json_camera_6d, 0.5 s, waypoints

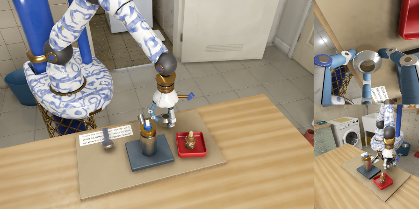R 33 54 1042, 2 74 67, -54 57 -61, 48, tips 0 -31 146, 28 17 147, -27 16 146. Camera 781, -1 -75 -67
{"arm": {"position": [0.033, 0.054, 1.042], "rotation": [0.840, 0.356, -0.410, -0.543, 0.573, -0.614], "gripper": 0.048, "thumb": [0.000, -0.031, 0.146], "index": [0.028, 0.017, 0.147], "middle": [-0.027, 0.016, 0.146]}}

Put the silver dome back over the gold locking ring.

{"arm": {"position": [0.028, -0.020, 0.963], "rotation": [0.999, -0.038, 0.008, 0.032, 0.676, -0.736], "gripper": 0.033, "thumb": [0.000, 0.000, 0.131], "index": [-0.009, -0.005, 0.122], "middle": [0.010, -0.005, 0.122]}}
